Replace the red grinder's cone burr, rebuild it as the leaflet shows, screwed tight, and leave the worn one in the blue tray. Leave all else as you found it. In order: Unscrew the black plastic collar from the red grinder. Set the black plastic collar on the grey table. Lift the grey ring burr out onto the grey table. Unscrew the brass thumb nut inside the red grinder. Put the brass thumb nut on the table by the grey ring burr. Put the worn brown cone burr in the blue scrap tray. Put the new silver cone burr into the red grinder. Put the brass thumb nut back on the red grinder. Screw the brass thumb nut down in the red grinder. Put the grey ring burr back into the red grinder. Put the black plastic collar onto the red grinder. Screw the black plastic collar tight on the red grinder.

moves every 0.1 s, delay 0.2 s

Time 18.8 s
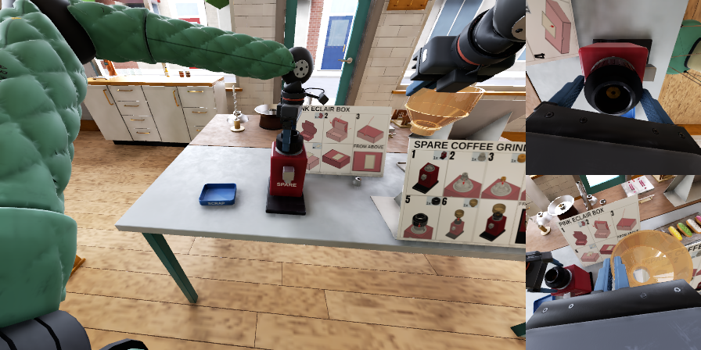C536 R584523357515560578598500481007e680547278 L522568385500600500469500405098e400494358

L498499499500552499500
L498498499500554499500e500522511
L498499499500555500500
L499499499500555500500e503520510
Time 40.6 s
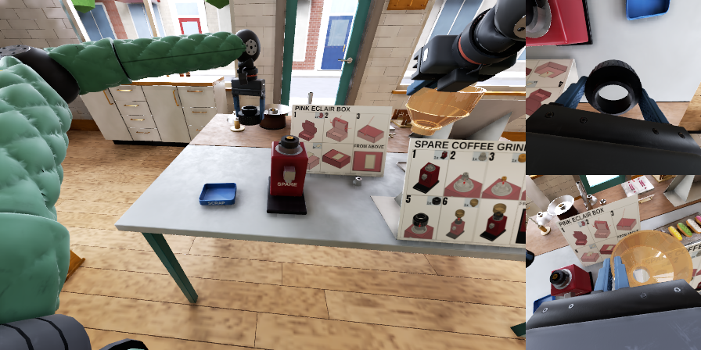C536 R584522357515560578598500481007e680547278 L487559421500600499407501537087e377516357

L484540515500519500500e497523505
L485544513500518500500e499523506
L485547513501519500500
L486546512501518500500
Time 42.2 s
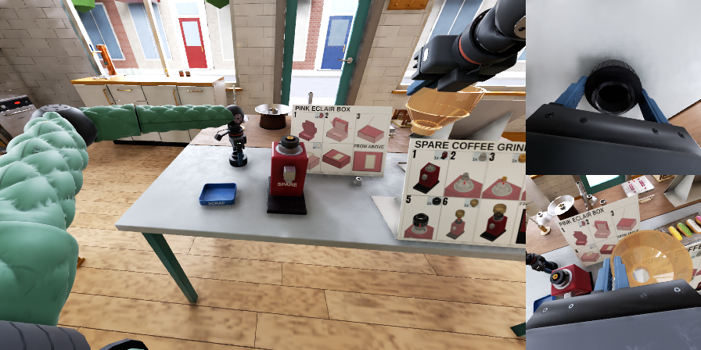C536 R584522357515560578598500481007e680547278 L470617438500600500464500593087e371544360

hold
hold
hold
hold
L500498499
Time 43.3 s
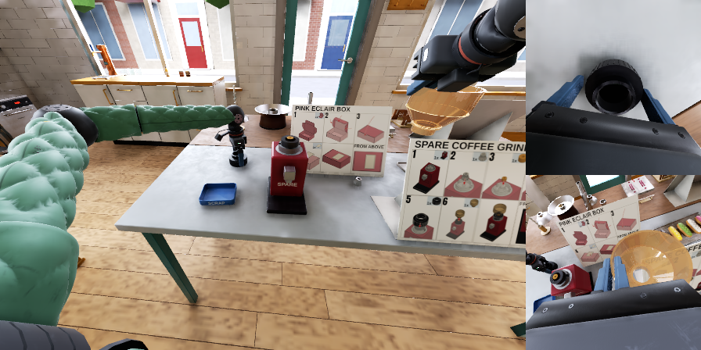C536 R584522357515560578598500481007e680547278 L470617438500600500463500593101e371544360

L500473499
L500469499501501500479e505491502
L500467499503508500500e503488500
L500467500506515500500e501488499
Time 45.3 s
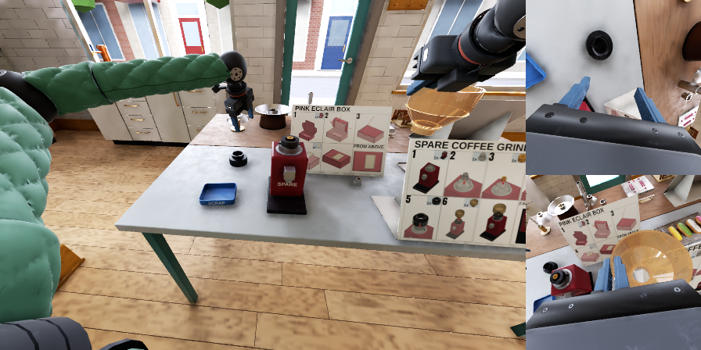C536 R584522357515560578598500481007e680547278 L482565426509593537559465573080e364525352

L514484483508518504500
L515486483509517505500e504494501
L516488482510517506500e504493501
L517489481511516506500e505494502
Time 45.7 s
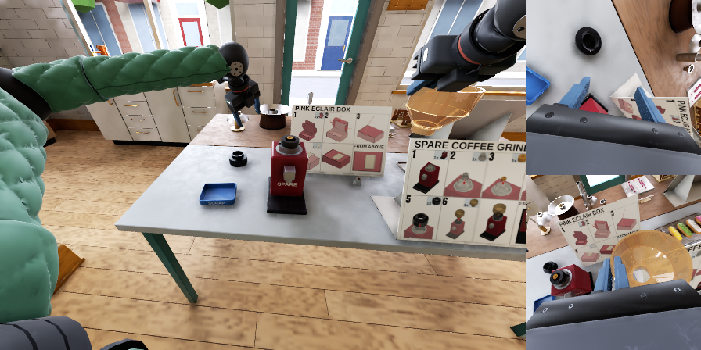C536 R584522357515560578598500481007e680547278 L488559420514589544577462551080e363523350

L517492479511516507500e506496503
L518493478511516507500e507497504
L518496478510516507500e508496504
L519497478510515507500
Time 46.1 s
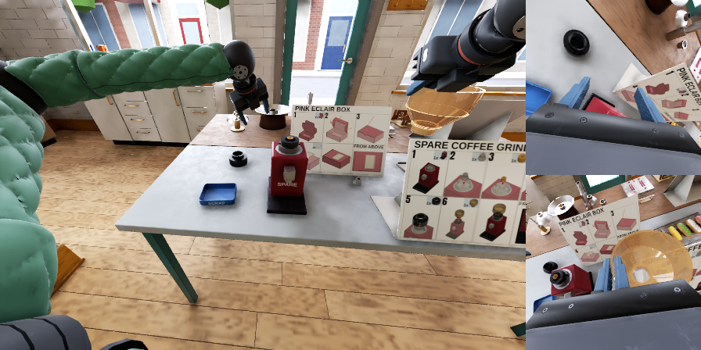C536 R584522357515560578598500481007e680547278 L495555412518582554590464526080e364519350

L520499477510515507500
L521499476511516507500
L520499476511516506500
L520499476511516507500
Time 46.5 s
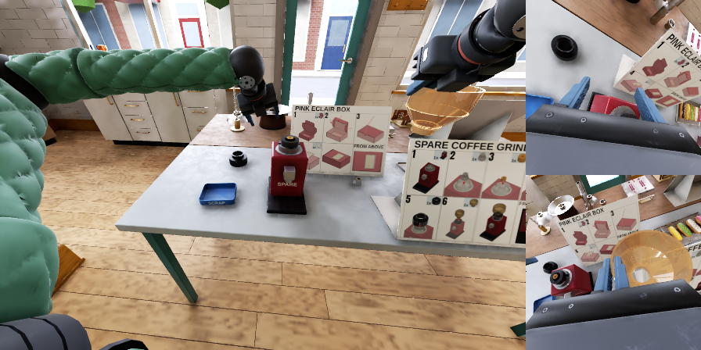C536 R584522357515560578598500481007e680547278 L503555403522576561596472500080e366517351

L520500476511516507500
L520500476510516507500e511494505
L520499475510516507500
L520498476510516507500
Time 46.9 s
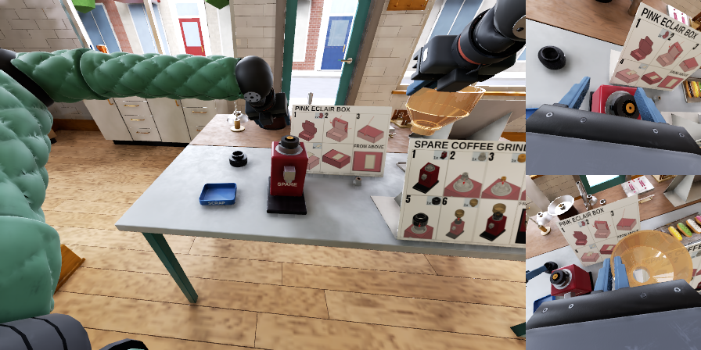C536 R584522357515560578598500481007e680547278 L512555394530569566595483475080e369515352

L518499478509514506500
L515499481508512505500
L508499488505507503500
L503499494502503501500
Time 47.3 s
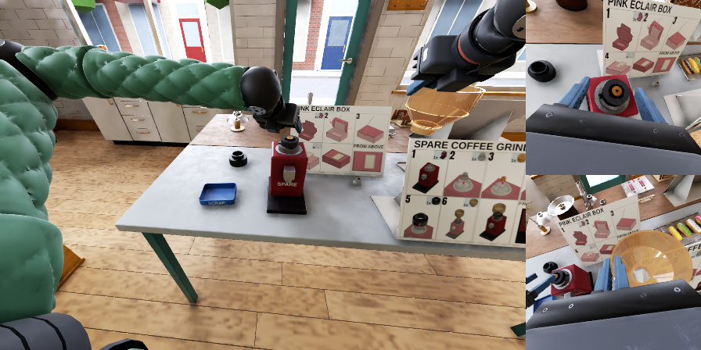C536 R584522357515560578598500481007e680547278 L520555385538563568589497454080e373512354

L500499498501501500500
hold
hold
hold
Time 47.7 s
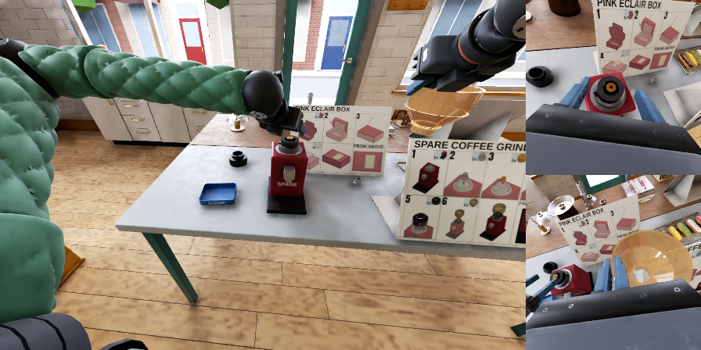C536 R584522358515560578598500481007e680547278 L521555383540561569586500450080e375512354

hold
hold
L498499499
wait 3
L503506505500500500492
L506512510
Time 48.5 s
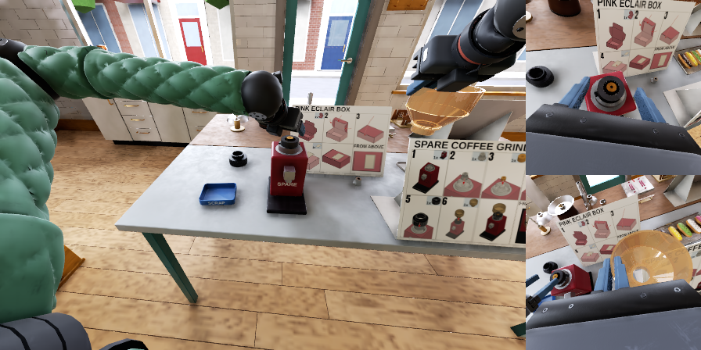C536 R584522357515560578598500481007e680547278 L521555383540561569586500450080e374512354

L506517511
L504517509500500499500
L502516504
L500513501
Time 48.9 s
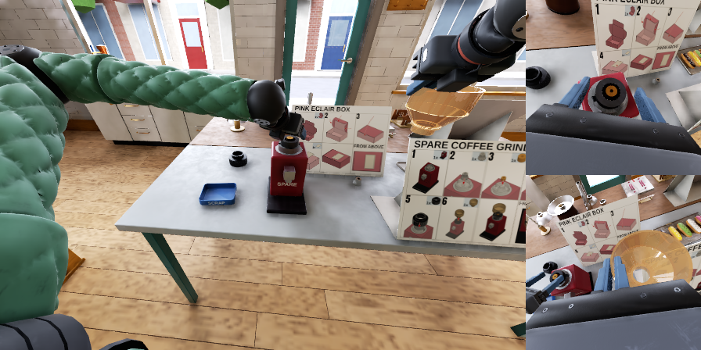C536 R584522358515560578598500481007e680547278 L523561387540561568586500450080e376514357

L499507499
hold
hold
L499499499500500500460
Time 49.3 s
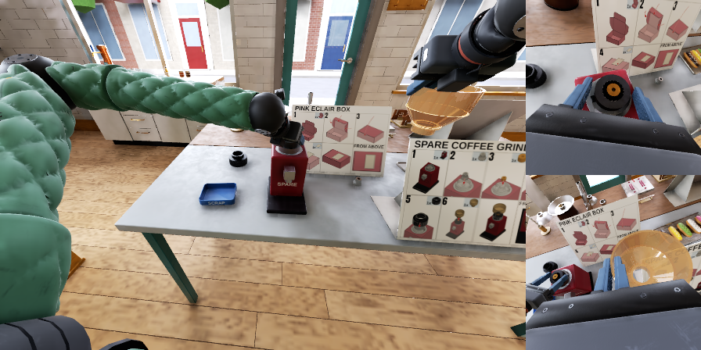C536 R584522357515560578598500481007e680547278 L524566387540561568586500450072e377518358

L499499499500500500460
L499499499500500500490
L499499499500500500490
L499499499500500500490
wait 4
L499495499
L499491499e501495499
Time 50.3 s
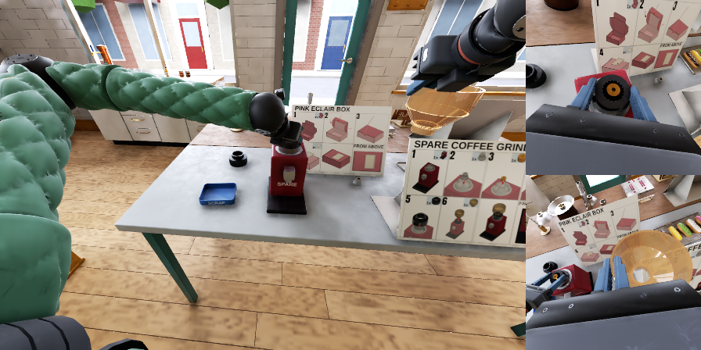C536 R584522357515560578598500481007e680547278 L524566388540561568586500450059e377518358

L499485499
L499482499
L499478499
L497474500
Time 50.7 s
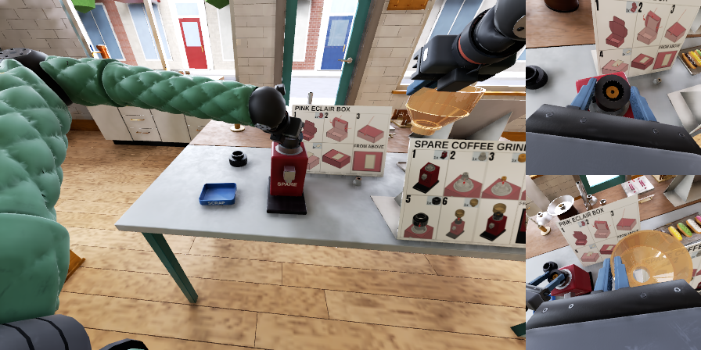C536 R584522357515560578598500481007e680547278 L524562387540561568586500450059e377516357

L488473505500499500500
L476476513500497500500
L463485521501496500500
L454494526501496500500e465513481
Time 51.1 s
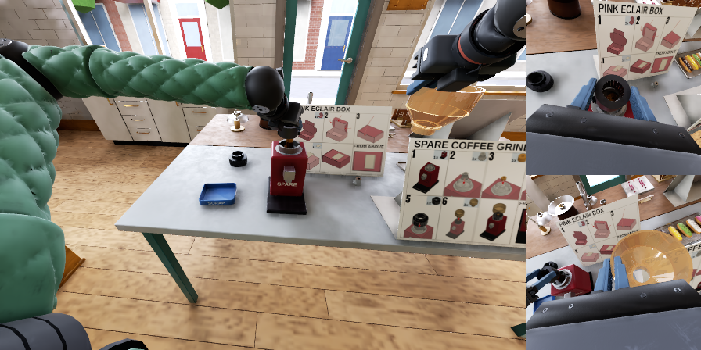C536 R584522357515560578598500481007e680547278 L521553389539561569587500451059e375512355

L451499529500496500500e465516480
L450501530500495500500e466518480
L452509528500495500500e469522482
L457518525500495500500e474523485
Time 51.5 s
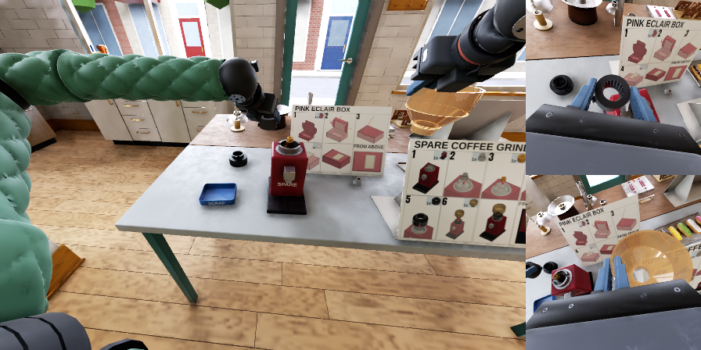C536 R584522357515560578598500481007e680547278 L503551400535561571590500456059e361516347

L464532520500495500500e482525491
L475542514501494500500e489524498
L486549507501495500500e498524505
L494552502500496500500e503522509
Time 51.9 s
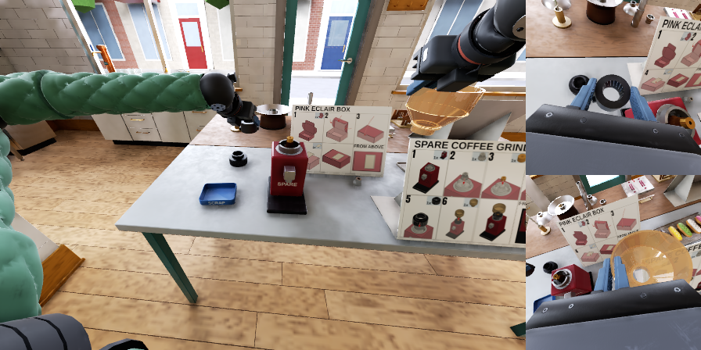C536 R584522358515560578598500481007e681547278 L487561410530561573593500462059e349525339

L498555500500496500500
L500555499500496500500
L500555498500496500500
L500554498500496500500e510523514
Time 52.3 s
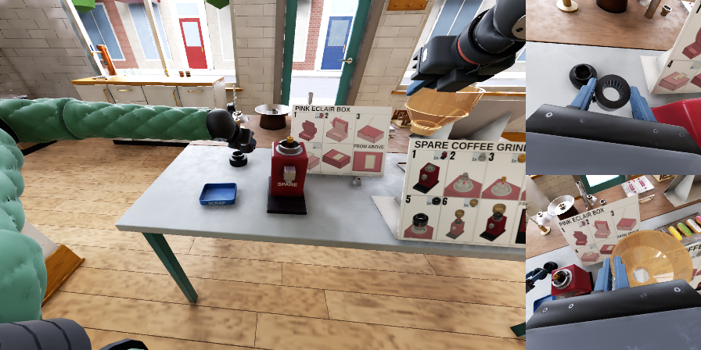C536 R584522358515560578598500481007e681547278 L484583412525561575595500468059e348534341

L499551498500496500500
L499544499500496500500
L499534498
L500521499
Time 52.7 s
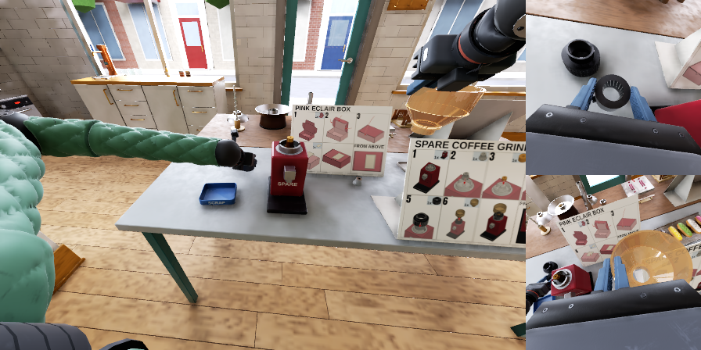C536 R584522357515560578598500481007e680547278 L484605412521561576596500474059e351543346

L500509499
L500502499500500500515
hold
hold
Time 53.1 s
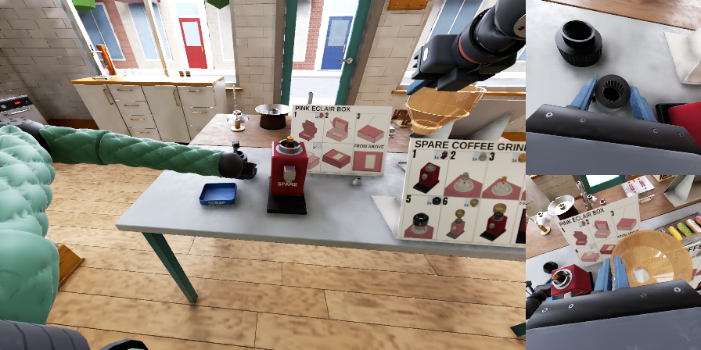C536 R584522357515560578598500481007e681547278 L484613412520561577597500475059e353548348

L500500499
hold
hold
hold
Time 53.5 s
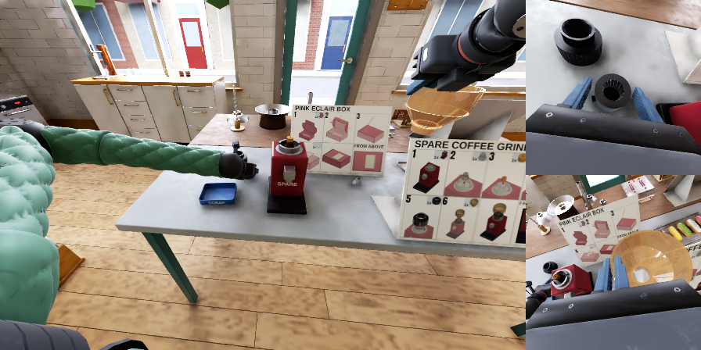C536 R584522358515560578598500481007e680547278 L484613412520561576597500475074e353549348

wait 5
L501498499
hold
hold
hold
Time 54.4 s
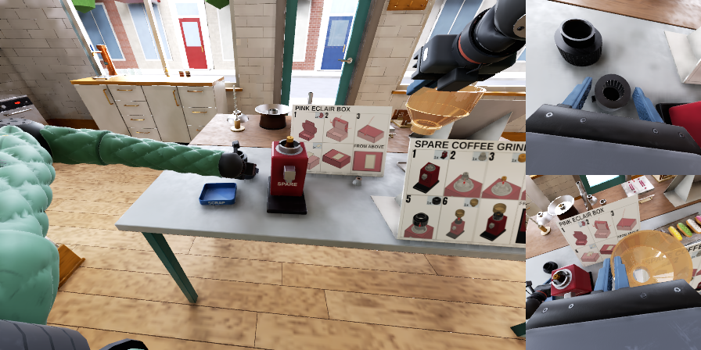C536 R584522358515560578598500481007e680547278 L484613412520561576597500475074e353548348

L499489499
L499478499500500500470
L500465498496501501500e500479498
L501459497491502503500e503471499
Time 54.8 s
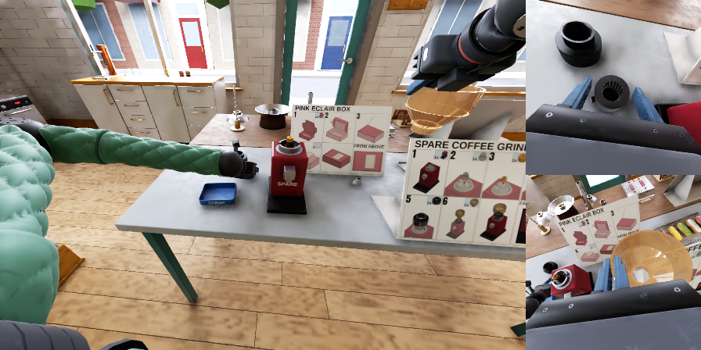C536 R584522357515560578598500481007e680547278 L484611412520561577597500475074e353548348

L501450497488503504500e502465497
L500448497486503504500
L500444497486504504500
L500444496486504504500
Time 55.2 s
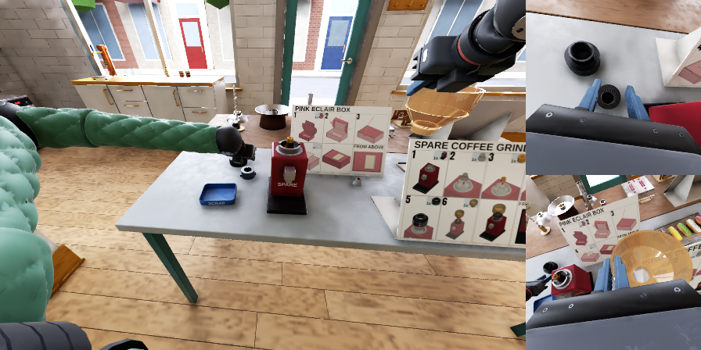C536 R584522357515560578598500481007e681547278 L484594411520571568596500472044e352538346

L501445495485504504500
L504446493485504504500e516470504
L512450489484504505500
L521456483483504506500
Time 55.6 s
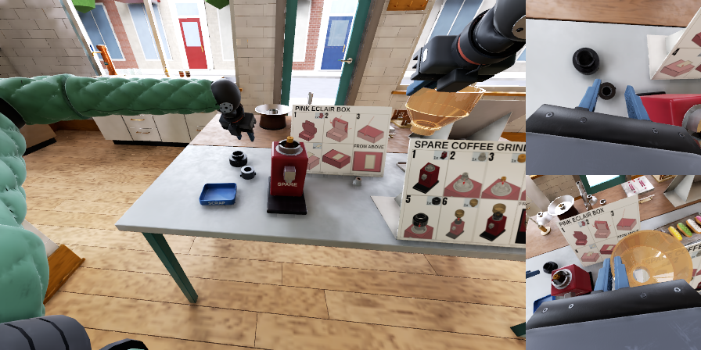C536 R584522358515560578598500481007e681547278 L485572410519584551594499467044e354526344

L532469478482504507500
L541480474483504508500e550476526
L546492471485504508500e555479527
L548498470486504507500e555486527
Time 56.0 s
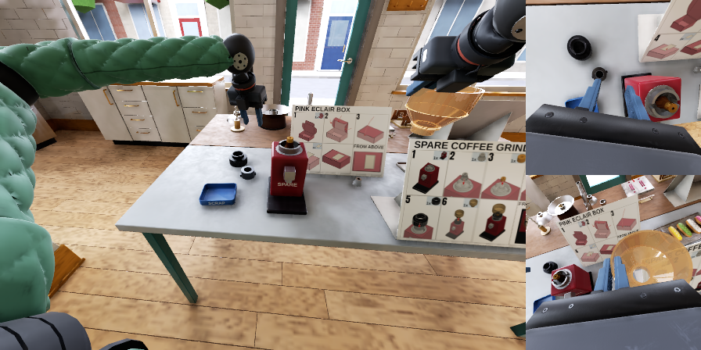C536 R584522358515560578598500481007e681547278 L494557403513595528592499461044e364514348

L548502470487503506500e556490526
L544503472488503506500e553493523
L535502477490503505500e544496518
L524500483493502503500
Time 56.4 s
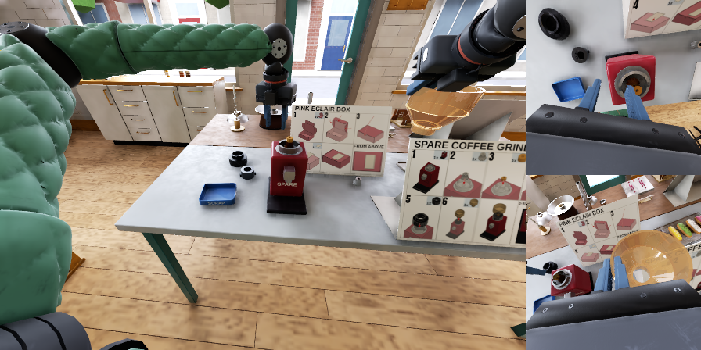C536 R584522357515560578598500481007e680547278 L514557391504599509590500457044e385506358

L512499491496501501500
L504499496
hold
hold
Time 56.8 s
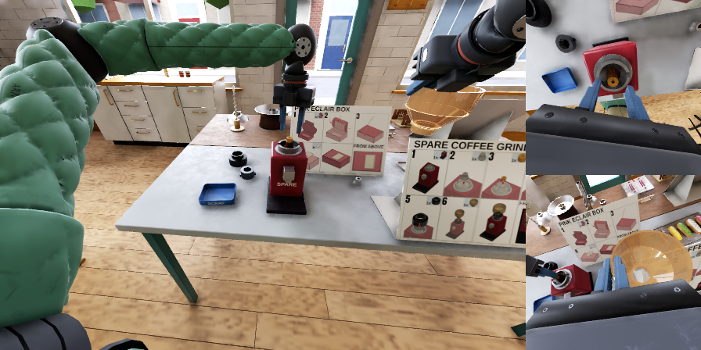C536 R584522357515560578598500481007e680547278 L523557385500600500589500454044e398504362

L499499499
hold
hold
hold
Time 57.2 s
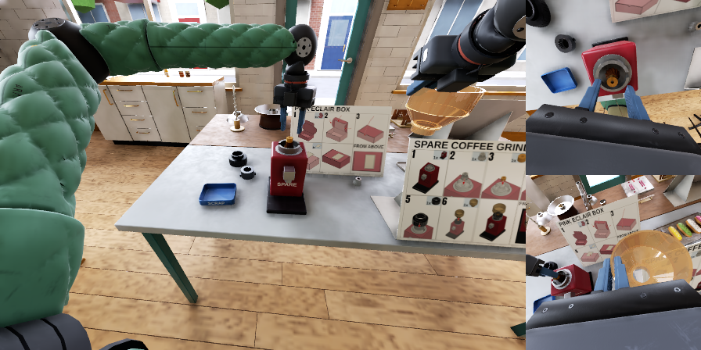C536 R584522357515560578598500481007e680547278 L523557385500600500589500455044e398504363

L497499499
hold
hold
hold
L498508499500500500490
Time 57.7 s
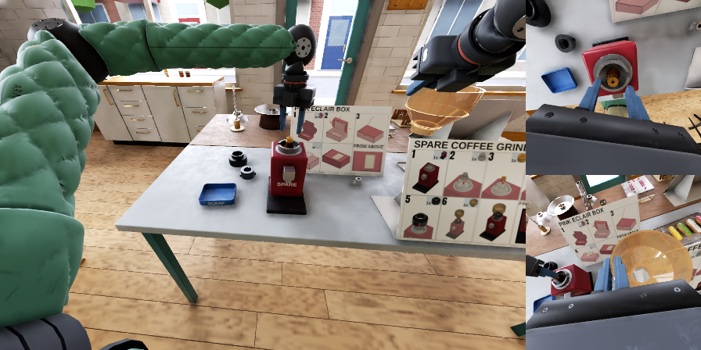C536 R584522357515560578598500481007e680547278 L523558385500600500589500455044e398504362

L498516499
L498519499e503510505
L499514499
L499507498
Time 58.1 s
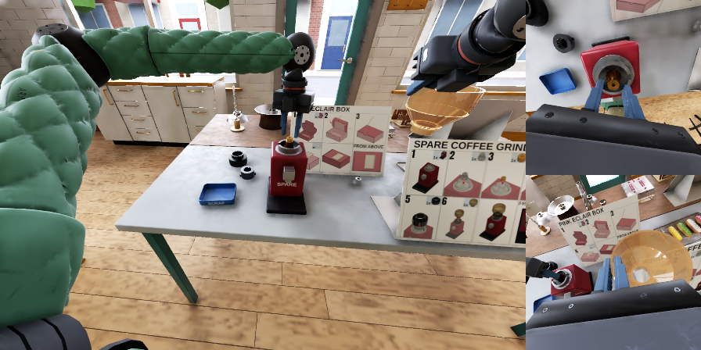C536 R584522357515560578598500481007e680547278 L522562386500600500589500455034e398506363

hold
hold
L499498500500499500466
hold
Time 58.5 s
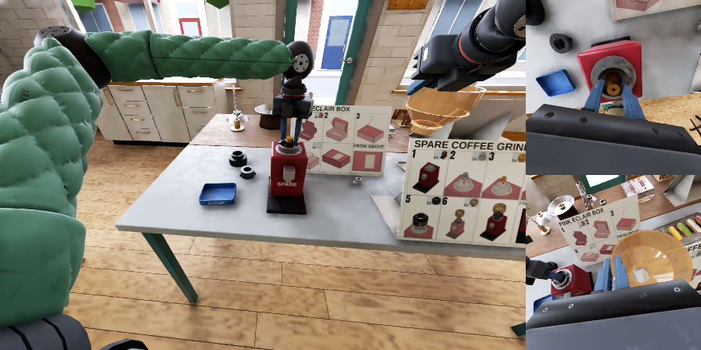C536 R584522357515560578598500481007e680547278 L522565385500600500589500455034e398507363

hold
hold
hold
hold
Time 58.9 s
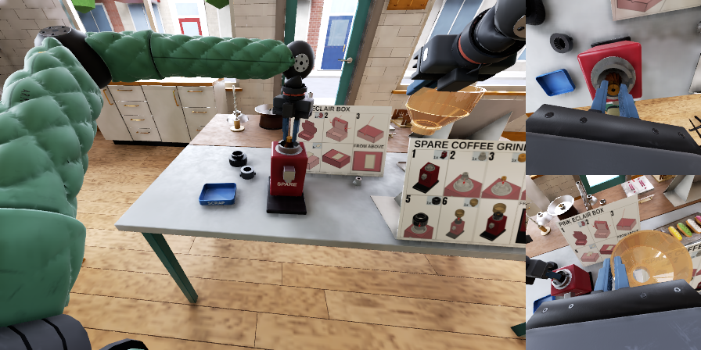C536 R584522357515560578598500481007e680547278 L522565385500600500589500455020e398507364

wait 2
L499499499500492500500
L499499499500481500500
L499499499500465500500e504492498
L499499499500452500500
L499499499500446500500e506484495
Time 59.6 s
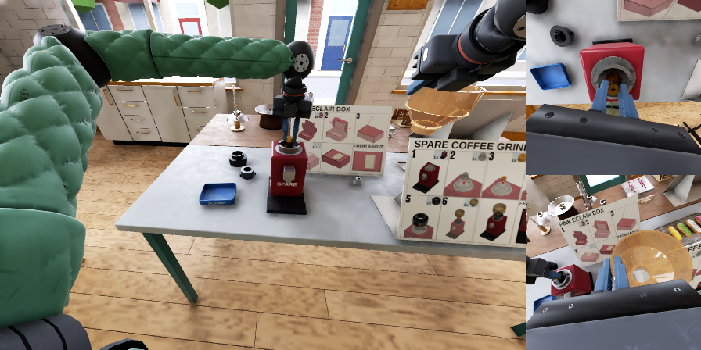C536 R584522357515560578598500481007e680547278 L523565385500600500596500472019e398506363

L499499499500444500500
L499499499500444500500e507483494
L499499499500444500500
L499499499500444500500e508482493
